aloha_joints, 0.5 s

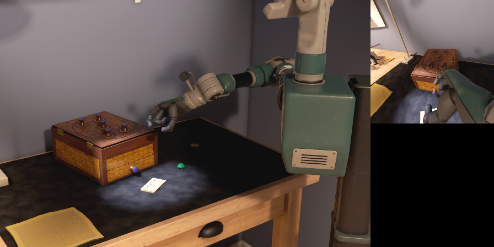R joints 42 83 -47 134 -140 55 -64, 503 -231 193, 41 54 -74, 79 -62 -1, 34, tips 16 13 110, 16 81 112, 6 44 74, -10 40 66, -21 39 60. Torso joints 745. Camera 148 1267 759, 16 -93 -34, -99 -17 0
[0.727, 1.457, -0.816, 2.337, -2.449, 0.962, -1.119, 0.36, 0.016, 0.013, 0.110, 0.016, 0.081, 0.112, 0.006, 0.044, 0.074, -0.010, 0.040, 0.066, -0.021, 0.039, 0.060, 0.745]

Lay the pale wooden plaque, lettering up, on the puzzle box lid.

[0.648, 1.342, -0.937, 2.179, -2.446, 0.775, -1.538, 0.36, 0.016, 0.013, 0.110, 0.016, 0.081, 0.112, 0.006, 0.044, 0.075, -0.010, 0.040, 0.067, -0.021, 0.039, 0.060, 0.745]
